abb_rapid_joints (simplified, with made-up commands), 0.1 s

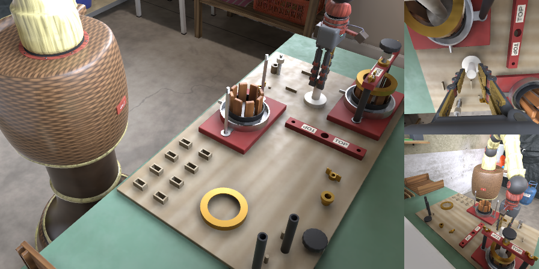R joints -18 52 21 54 0 52 -139, 758 233 864, 0 0 -100, -39 -92 0, 36. Torso joints 265. Camera 663 -780 1530, -19 70 -69, 96 26 0
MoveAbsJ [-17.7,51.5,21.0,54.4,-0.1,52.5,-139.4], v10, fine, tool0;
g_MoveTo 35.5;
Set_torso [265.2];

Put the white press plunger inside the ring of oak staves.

g_MoveTo 16.3;
